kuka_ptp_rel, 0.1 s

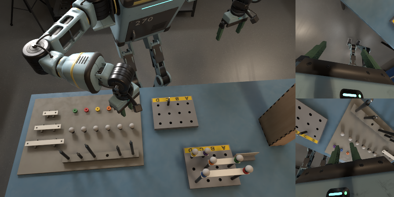R joints 116 58 -85 107 91 -94 25, 489 -308 198, 1 0 -100, 40 -91 1, 32. L joints 115 74 -76 140 -80 98 -114, 332 300 229, 0 0 -100, 0 -100 0, 110. Torso joints 410. Base. Camera 881 -406 923, -47 23 -85, 44 90 0

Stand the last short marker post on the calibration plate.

R: PTP_REL {A1 0.13, A2 1.88, A3 0.72, A4 -2.11, A5 0.04, A6 -0.80, A7 -3.98}
